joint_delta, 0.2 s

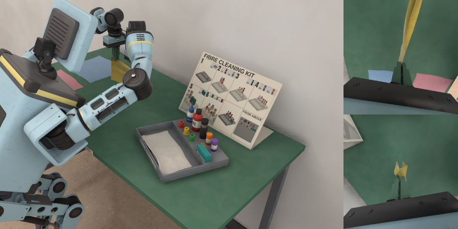R joints 151 15 -83 72 -71 109 -29, 548 -69 181, 0 0 -100, -100 -1 0, 2. L joints 150 22 -82 77 109 -110 -28, 547 114 180, 1 0 -100, -100 -3 -1, 2. Torso joints 251. Base. Camera -262 -1260 920, 55 62 -56, 78 -63 6

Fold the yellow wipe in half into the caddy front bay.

R500501500501500500500498 L500499500500500500500502 B497474487
